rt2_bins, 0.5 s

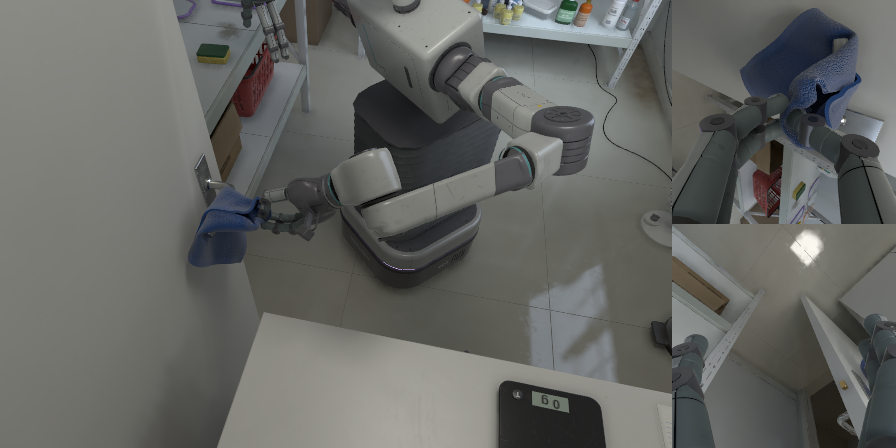R 565 32 1153, 0 0 -100, 0 100 0, 126, tips 0 -75 146, 12 74 147, -12 74 147. L 743 365 1018, 54 -54 -64, 45 -45 77, 0, tips 0 10 145, 12 -4 147, -12 -5 146. Camera 933 885 1691, -33 -52 -79, -84 54 0

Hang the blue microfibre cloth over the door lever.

0 128 128 128 128 128 128 0 128 128 128 128 128 128 128 128 128 142 114 84 128 129 127 255 128 128 128 128 128 128 128 128 128
